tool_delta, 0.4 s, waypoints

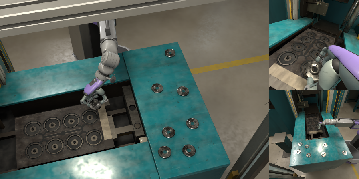R -170 1296 817, 15 90 -40, -96 3 -29, 24, tips 17 16 108, 17 78 105, 6 33 74, -8 30 67, -17 31 60. Base. Camera 1475, 1 82 57, 100 -1 0

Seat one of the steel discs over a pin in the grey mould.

R498537541498501502485t501520493i503480492m501499497r499500496l501500498 B500500500
